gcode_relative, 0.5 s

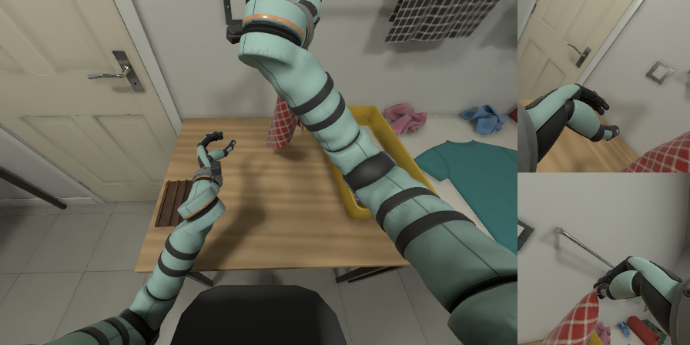R 597 -90 407, 70 -20 -68, 52 -51 68, 0, tips 13 39 104, 18 43 106, 3 37 105. L 508 87 201, 80 -59 -9, -59 -81 0, 32, tips 13 -17 104, 18 -61 105, 3 -62 105. Base. Head 0 46. Camera 143 0 551, 59 0 -81, 0 -100 0

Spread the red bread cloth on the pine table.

T2 G91 G1 X0.0 Y0.0 Z0.0 A0.0 B0.0 C0.0 S31.8
